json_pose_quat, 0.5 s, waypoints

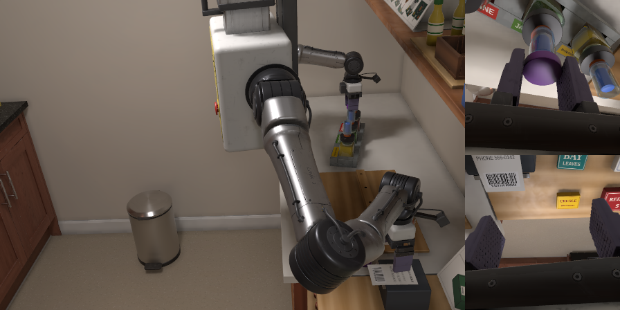R 280 -350 1066, 0 0 -100, 0 -100 0, 94. L 445 539 1042, 0 0 -100, -6 -100 0, 38. Base. Camera -105 -1217 1861, 3 87 -49, 99 -8 -8
{"right": {"position": [0.280, -0.350, 1.066], "rotation": [0.000, 1.000, 0.001, 0.000], "gripper": 0.094}, "left": {"position": [0.445, 0.539, 1.042], "rotation": [0.000, -1.000, 0.028, -0.001], "gripper": 0.038}, "base": [0.000, 0.000, 0.000]}

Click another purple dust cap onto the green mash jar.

{"right": {"position": [0.280, -0.350, 1.067]}, "left": {"position": [0.445, 0.539, 1.027], "gripper": 0.028}}
